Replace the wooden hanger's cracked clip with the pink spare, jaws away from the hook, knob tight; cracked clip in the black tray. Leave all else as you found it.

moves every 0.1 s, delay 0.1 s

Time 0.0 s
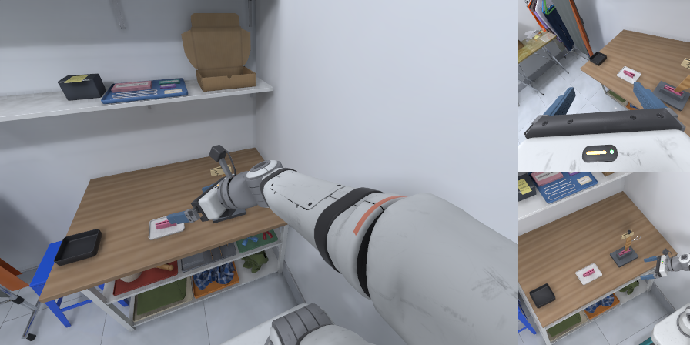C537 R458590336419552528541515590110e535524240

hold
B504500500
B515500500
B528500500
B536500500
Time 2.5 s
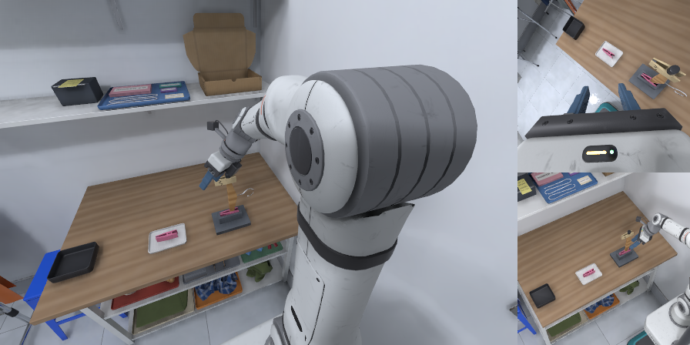C537 R464602373451587501543523587050e517518291

R509516553497499477500
R509515553498501476500
R509515552500502477500
R509513549502503478500
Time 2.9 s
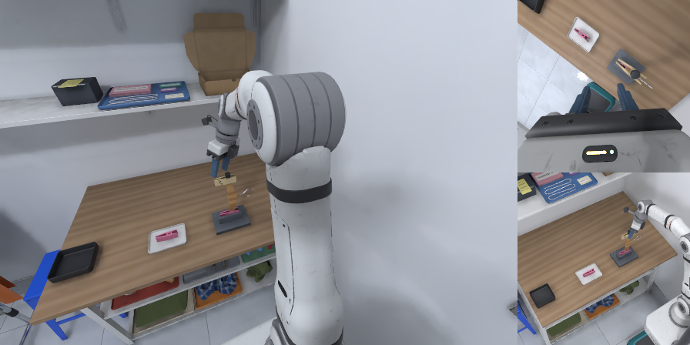C537 R469609398485599497550510586050e509526314

R507510537503503483500
R504506524502502488500
R502502511
R501500503501500498500
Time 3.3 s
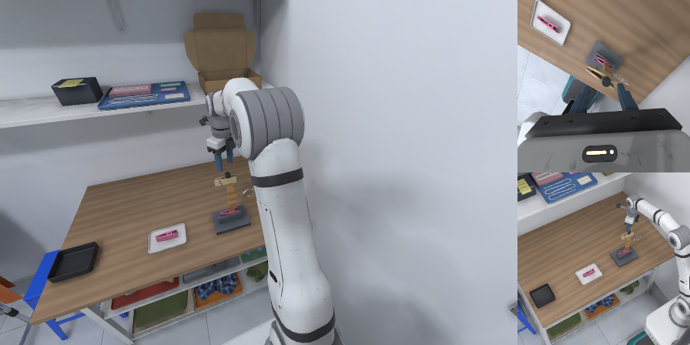C537 R470611407500600499553501585050e503532324

hold
R500499499
hold
hold
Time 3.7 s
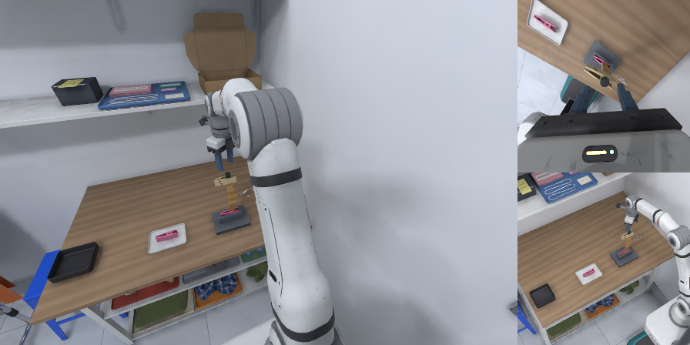C537 R470611407500600500553500585050e503532324

hold
R501504499
R501510499500500500488
R502518499
R503522499
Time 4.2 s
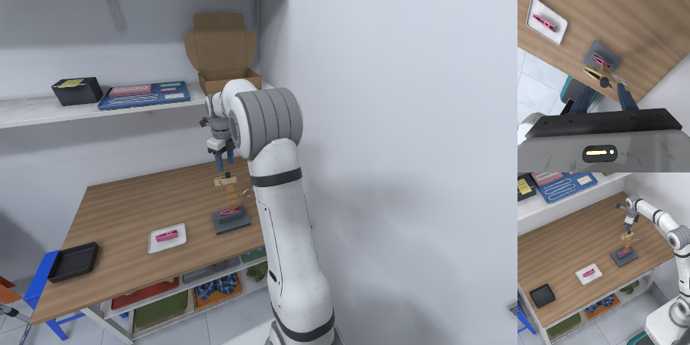C537 R471614407500600500553500585045e503532324

R503522500
R502518500
R501512500
R500507500500500500462
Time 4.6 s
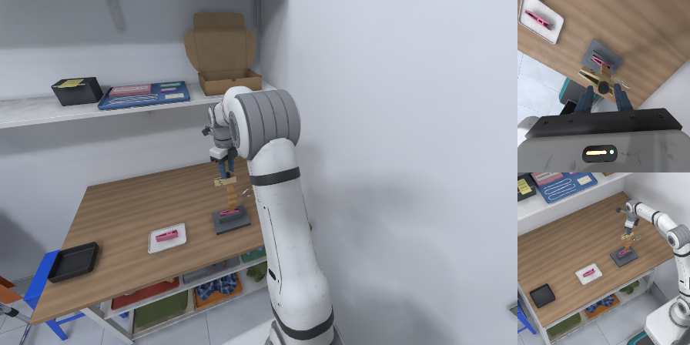C537 R472622407500600500552500585038e503533326

R500503500
hold
hold
R500500499500477500500
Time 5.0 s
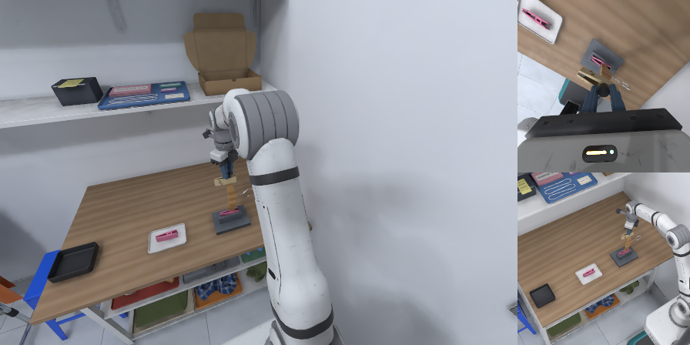C537 R472624407500600500552500585021e503533326

R500500500500454500500
R500500500500442500500
R500500500500442500500
R500500500500441500500
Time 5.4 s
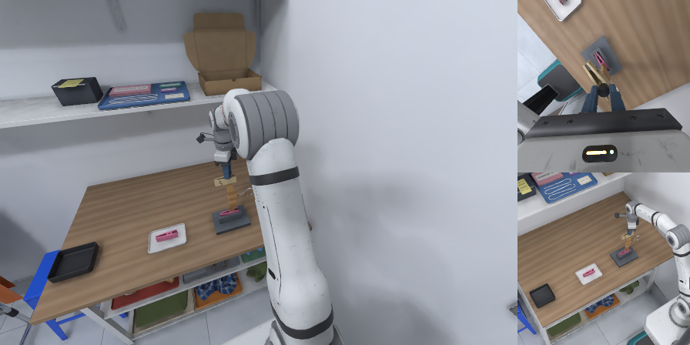C537 R472623407500600500494500600021e502533326

R500500500500441500500
R500500500500441500500
R500500500500441500500
R500500499500441500500
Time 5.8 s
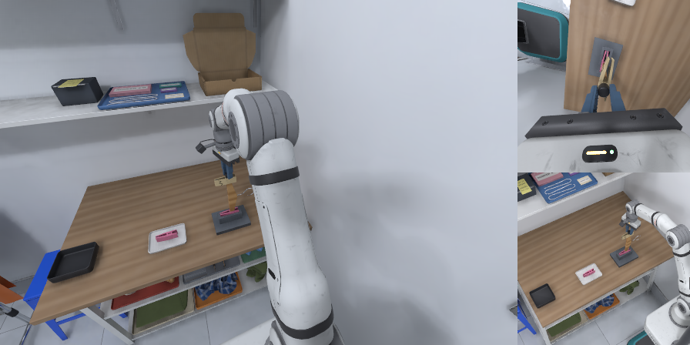C537 R472623407500600500422500562021e502533326

R500500500500441500500
R500500500500441500500
R500500500500441500500
R500500500500441500500
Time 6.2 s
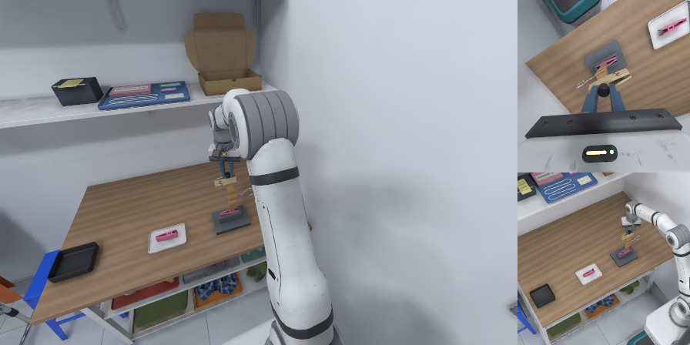C537 R472623407500600500401500484021e502533326

R500500499500441500500
R500500500500442500500
R500500500500442500500
R500500500500441500500
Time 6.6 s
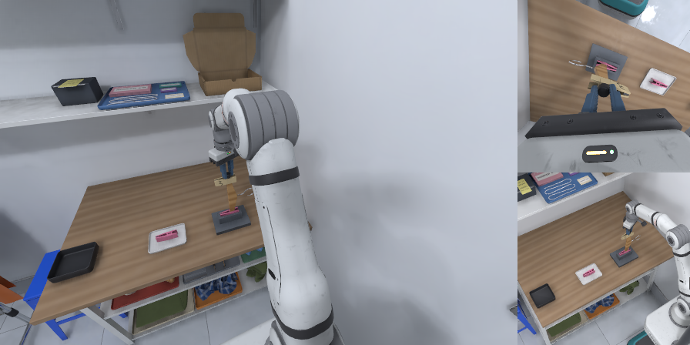C537 R472623407500600500445500416021e502533326

R500500500500441500500
R500500500500441501500
R500500500500441500500
R501500500500441500500
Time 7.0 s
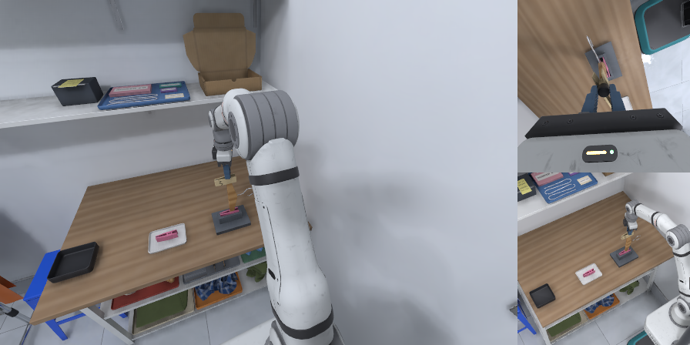C537 R472623407500600500525500403021e502533326

R500500500500441500500
R501500500500441500500
R500500500501441500500
R500500500501441500500
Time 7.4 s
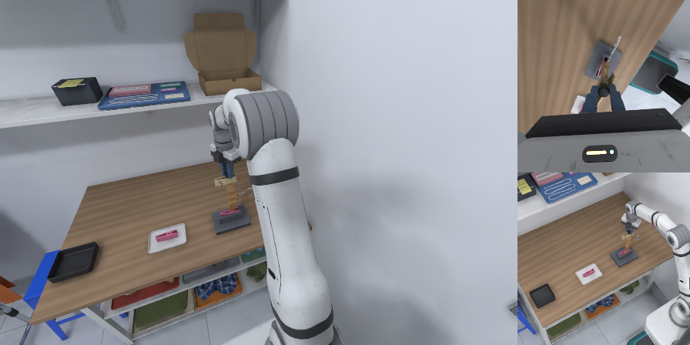C537 R472623407500600500589500454021e503533326

R500500500500445500500
R500500500500464500500
hold
hold
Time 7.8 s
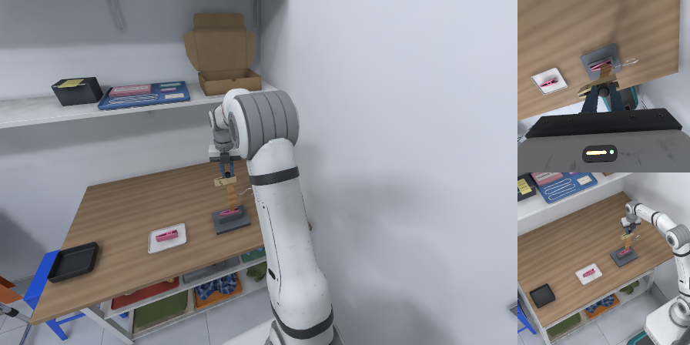C537 R472623407500600500599500515021e502533326

R500500500500500500500
R500500500500500500510
hold
R500500500500504500500
R500500500500523500500
